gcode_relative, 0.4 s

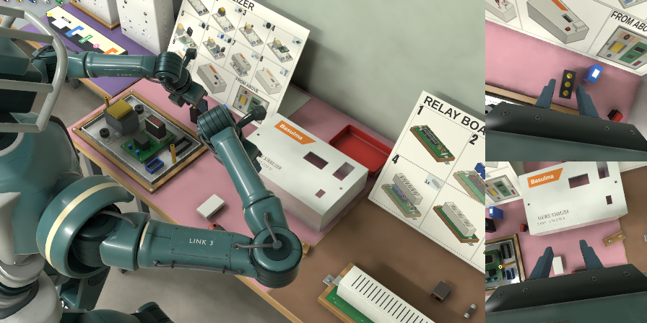R 446 -221 172, 42 0 -91, 1 -100 1, 51. L 581 84 58, 41 4 -91, 10 -99 0, 40. Base. Camera -221 -814 1214, 48 44 -76, 67 -74 0

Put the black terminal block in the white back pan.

T2 G91 G1 X6.7 Y0.3 Z-13.8 A0.0 B0.1 C0.0 S40.1
